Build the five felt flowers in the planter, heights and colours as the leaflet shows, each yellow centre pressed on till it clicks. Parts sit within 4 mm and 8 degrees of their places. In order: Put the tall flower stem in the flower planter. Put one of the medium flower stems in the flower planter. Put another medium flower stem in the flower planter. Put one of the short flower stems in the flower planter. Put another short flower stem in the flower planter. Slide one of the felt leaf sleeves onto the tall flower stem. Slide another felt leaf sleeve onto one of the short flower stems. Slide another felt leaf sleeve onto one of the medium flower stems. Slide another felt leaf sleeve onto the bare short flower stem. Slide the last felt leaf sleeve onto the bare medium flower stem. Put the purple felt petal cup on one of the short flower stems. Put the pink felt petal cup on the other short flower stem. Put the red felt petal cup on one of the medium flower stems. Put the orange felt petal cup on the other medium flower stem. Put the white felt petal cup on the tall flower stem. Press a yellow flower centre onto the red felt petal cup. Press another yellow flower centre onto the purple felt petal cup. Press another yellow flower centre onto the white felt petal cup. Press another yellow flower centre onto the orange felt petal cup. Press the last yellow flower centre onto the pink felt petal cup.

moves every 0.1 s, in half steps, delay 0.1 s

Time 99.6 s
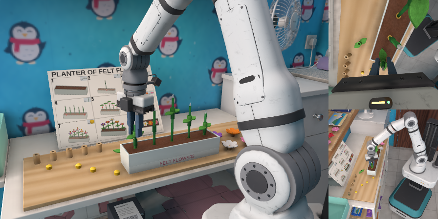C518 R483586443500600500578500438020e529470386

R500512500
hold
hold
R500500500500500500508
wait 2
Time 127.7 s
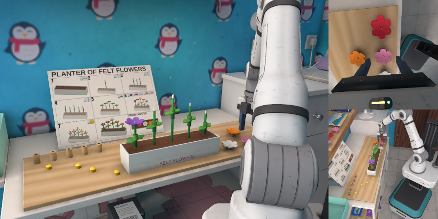C518 R584600484500600500545500411074e567483415

R499536498
R499540498500502500500
R500530500
R500516500
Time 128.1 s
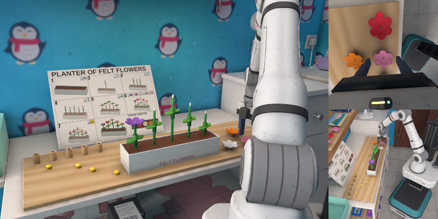C518 R584606484500600500545500411074e567485417

hold
hold
R500498500500500500476
hold
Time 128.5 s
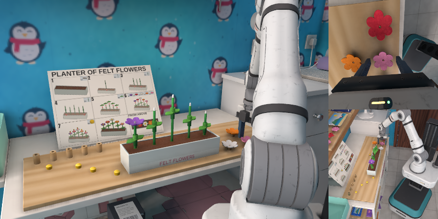C518 R584608483500600500544500410074e568486419

hold
hold
hold
hold
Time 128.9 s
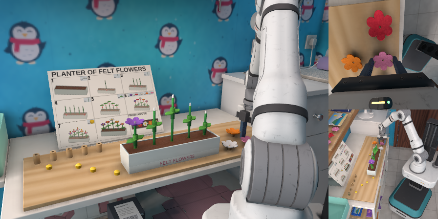C518 R584608484500600500544500410054e568486419

hold
hold
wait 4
R497480499
R492456497
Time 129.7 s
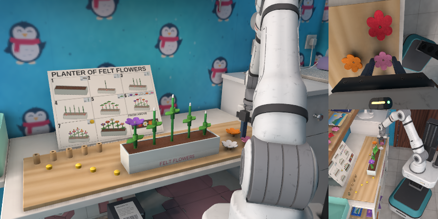C518 R584608484500600500544500410050e568485418

R470432492
R447422485
R428416478
R422416475
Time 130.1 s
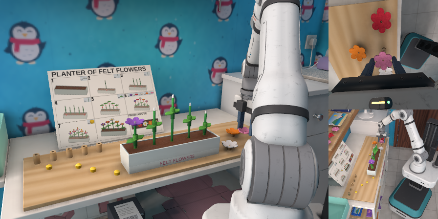C518 R578596482500600500544500410050e564480411

R418418476
R417420477
R418424476
R423432476
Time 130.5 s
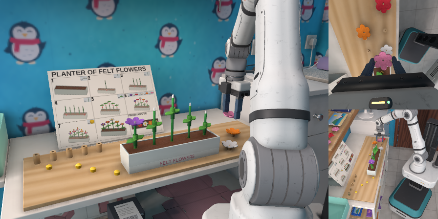C518 R562579477500600500544500410050e556472398

R436450481
R454470486
R477488493
R492496497
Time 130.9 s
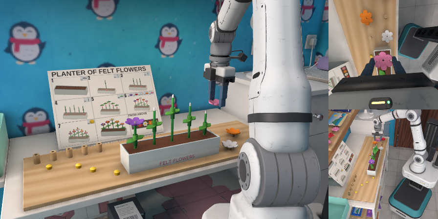C518 R549568473500600500544500410050e552469390

hold
hold
R482504495
R467508491
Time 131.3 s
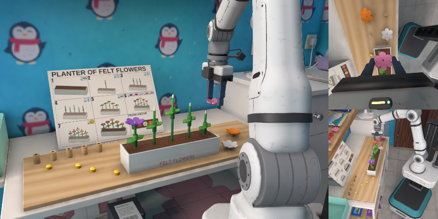C518 R547568473500600500544500410050e552469390

R462516489
R469520490
R481520493
R492514497
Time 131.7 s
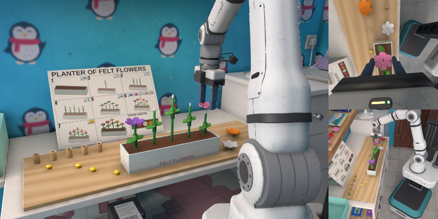C518 R540571471500600500544500410050e550469390

R499512498
R502512499
R500514500
R501516502
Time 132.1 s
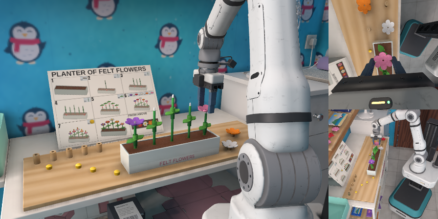C518 R540574470500600500544500410051e549469391

R500512500
R500504500
hold
hold
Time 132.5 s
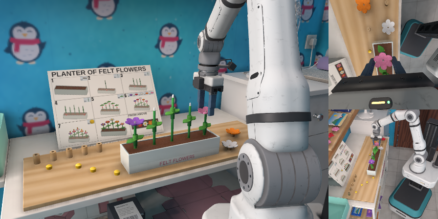C518 R540576470500600500544500410050e549469392

R500500500500498500516
hold
R500500500500500500500
hold
hold
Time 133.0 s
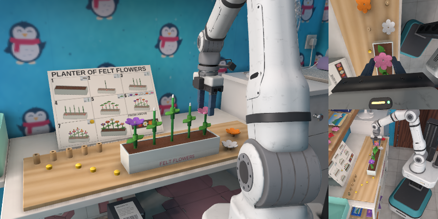C518 R540576471500600500545500411050e549469392

hold
hold
hold
hold
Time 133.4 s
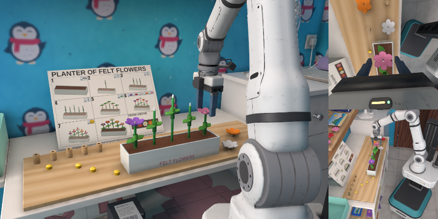C518 R540576471500600500545500411066e549469392

hold
hold
R502480499500500500508
R508466503
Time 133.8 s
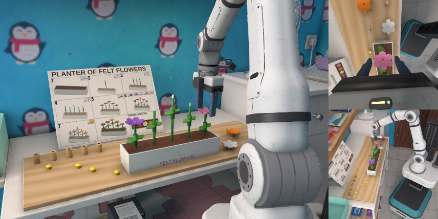C518 R540576471500600500545500411066e549469392

R540478514
R573506528
R596528535
R601538537
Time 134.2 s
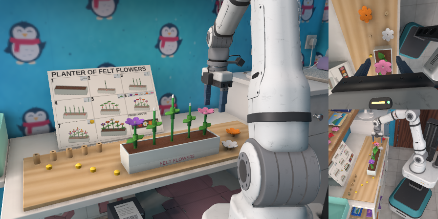C518 R550573474500600500545500411074e551469392

R601544537
R601546537
R600548535
R601548537
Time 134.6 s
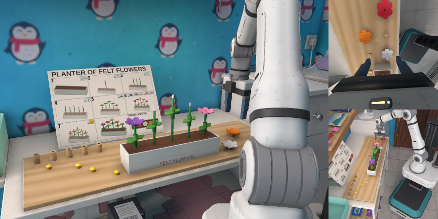C518 R571582482499600499545500411074e559474403

R599548538
R598548536
R595550533
R587550530
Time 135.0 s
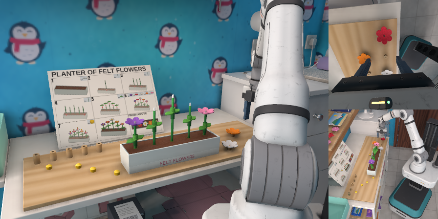C518 R591592489499600499545500411074e568482414

R566542524
R543532517
R519516509
R507506501
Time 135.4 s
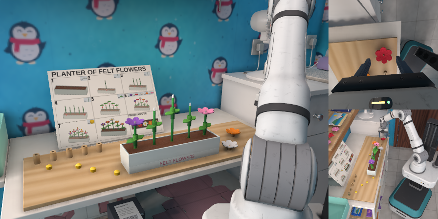C518 R603600493499600499545500411074e576490421

hold
hold
R499516498
R498532496
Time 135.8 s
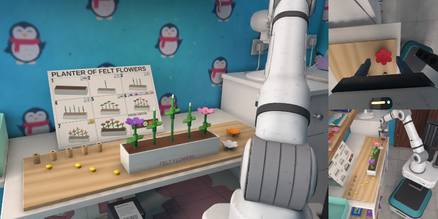C518 R604601493500600500545500411074e577490422

R498538496
R499530498
R500516500
hold
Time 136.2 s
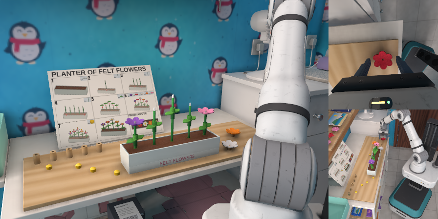C518 R604607493500600500545500411074e578493424

R500500500
R500500500500502500476
hold
hold
hold
